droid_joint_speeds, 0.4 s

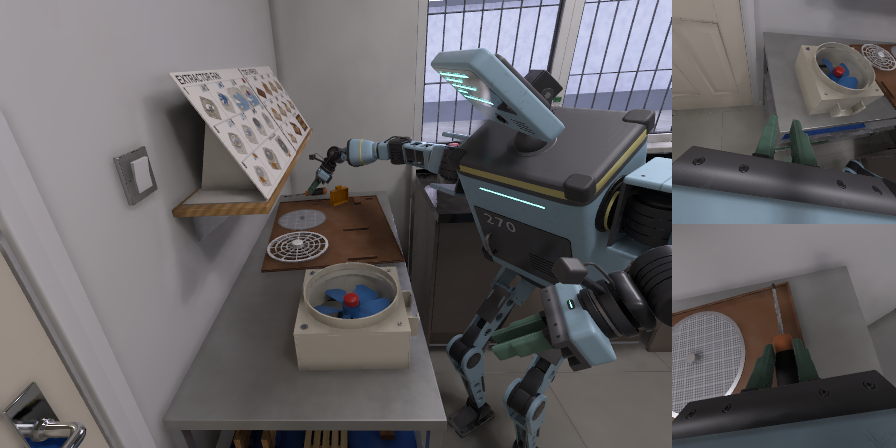R joints 134 105 -112 48 -63 48 -39, 270 -916 68, 56 -31 -77, -49 -87 0, 27. L joints 112 73 -69 116 -78 53 -10, 532 251 225, 47 -60 -65, -79 -62 0, 19. Torso joints 367. Base. Camera 910 456 606, -44 -79 -43, -86 51 -6

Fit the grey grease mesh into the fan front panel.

[-0.46, 0.36, 0.94, 0.44, -0.64, 0.69, 0.45, 1.00, -0.01, 0.00, -0.01, 0.00, 0.00, -0.01, -0.01, 0.83, 0.005, 0.000, 0.000, 0.000]
